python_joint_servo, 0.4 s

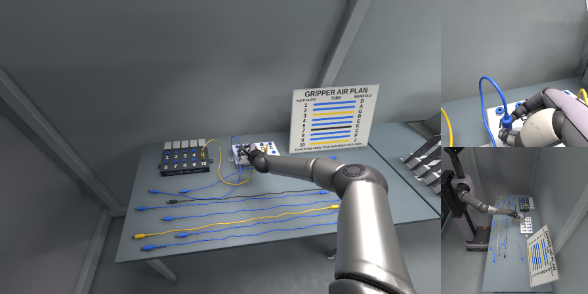R joints 89 39 54 77 9 26 -11, 676 -161 76, 48 56 -67, 76 -65 0, 3, tips 12 29 104, 13 52 105, 6 37 54, -9 36 49. Torso joints 824. Base. Camera 132 -11 678, 69 -7 -72, -11 -99 0
arm.servo_j([1.550, 0.685, 0.936, 1.349, 0.151, 0.457, -0.194])
arm.gripper.move(0.003)
arm.move_thumb(0.012, 0.029, 0.104)
arm.move_index(0.013, 0.052, 0.105)
arm.move_middle(0.006, 0.037, 0.054)
arm.move_ring(-0.009, 0.036, 0.049)
torso.move(0.824)
base.move(0.000, 0.000, 0.000)

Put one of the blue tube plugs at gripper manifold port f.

arm.servo_j([1.522, 0.675, 0.948, 1.324, 0.127, 0.452, -0.178])
arm.gripper.move(0.000)
arm.move_thumb(0.013, 0.035, 0.102)
arm.move_index(0.013, 0.046, 0.103)
arm.move_middle(0.006, 0.038, 0.055)
